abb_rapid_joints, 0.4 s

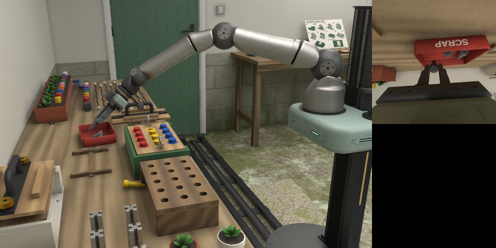R joints 31 69 18 53 32 22 -64, 843 -250 62, 74 11 -66, -14 99 1, 22. Torso joints 502. Camera 849 1090 486, -24 -91 -33, -96 26 -3
MoveAbsJ [31.0,68.7,18.1,53.4,31.6,21.6,-63.8], vmax, fine, tool0;
g_MoveTo 21.6;
Set_torso [502.1];

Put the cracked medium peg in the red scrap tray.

MoveAbsJ [31.2,70.0,18.7,53.0,31.5,20.9,-64.5], vmax, fine, tool0;
g_MoveTo 17.7;
